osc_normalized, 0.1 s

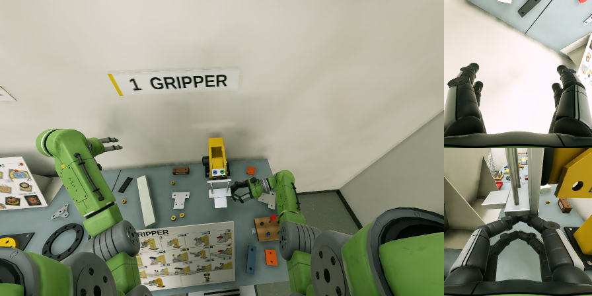R 414 -81 897, -6 95 -31, 100 7 2, 0, tips 16 -3 144, 18 5 145, -18 4 144, -18 -5 144. L 565 477 1098, 55 33 -77, -51 86 0, 126, tips 18 74 147, 18 -74 147, -18 -74 147, -18 74 147. Base. Camera 116 -10 1591, 65 -6 -76, -9 -100 0

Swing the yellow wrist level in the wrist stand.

[-0.010, 0.000, 0.013, 0.002, 0.028, -0.008, 1.00, 0.000, 0.000, 0.000, 0.000, 0.000, 0.000, 0.000, 0.000, 0.000, 0.000, 0.000, 0.000, 0.000, 0.000, 0.000, 0.000, 0.000, 0.000, -1.00, 0.000, 0.000, 0.000, 0.000, 0.000, 0.000, 0.000, 0.000, 0.000, 0.000, 0.000, 0.000, 0.000, 0.000, 0.000]
